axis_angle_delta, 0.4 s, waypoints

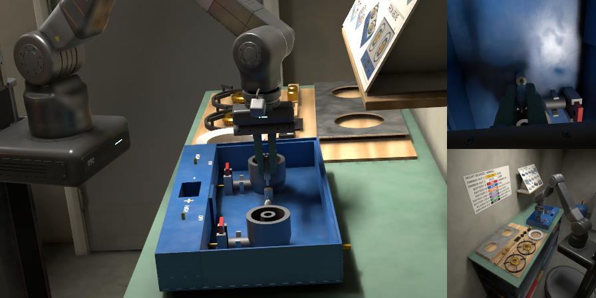R 612 -160 902, 0 0 -100, -95 -32 0, 11. Base. Camera 1037 -1394 1416, -36 87 -34, 93 35 -8

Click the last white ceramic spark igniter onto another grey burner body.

position: 0.0 0.0 -0.9; rotation: -1.00 0.00 -0.04 0.1; gripper: 0.0
base: 0.0 0.0 0.0
